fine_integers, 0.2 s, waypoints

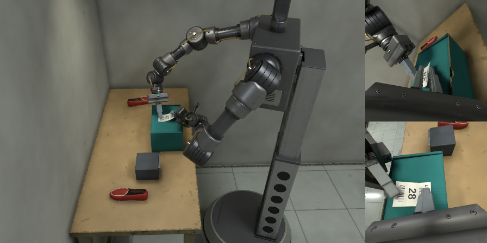R 568 0 145, -31 54 -78, 87 50 0, 0. L 497 -20 158, 78 -54 -32, -48 -17 -86, 13. Base. Camera 58 1287 1158, 23 -76 -61, -96 -29 1
56796,-25,14531,-12643,-21897,-4434,0,49720,-2046,15839,-14866,17926,-16007,1330,0,0,0

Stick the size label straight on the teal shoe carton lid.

56813,2,14211,-12671,-21909,-4395,38,48900,-1358,16226,-14884,17931,-15995,1330,-10,1,1
